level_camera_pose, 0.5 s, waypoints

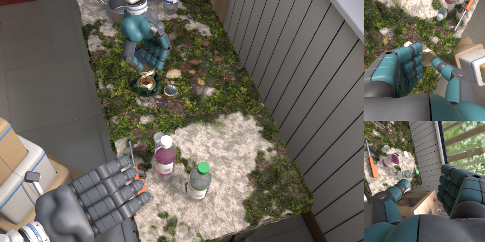R -88 729 271, 69 34 64, 50 -87 -7, 79, tips 0 -54 181, 43 51 184, 14 51 184, -14 51 184, -43 51 184. L -56 880 767, 14 97 -21, -77 -2 -64, 24, tips 0 35 181, 43 -15 184, 14 -15 184, -14 -15 184, -43 -15 184. Camera 1094, 6 85 52, 100 -7 0
R478682318569534564550413493079t500500500i500500500m500500500r500500500l500500500 L486720442514597479423498436024t500500500i500500500m500500500r500500500l500500500

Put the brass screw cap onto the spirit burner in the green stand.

R478682318569534564550413493080t500499500m500501500 L483737460500600500419500441010t500488497i500506498m500507497r500506498l500506498
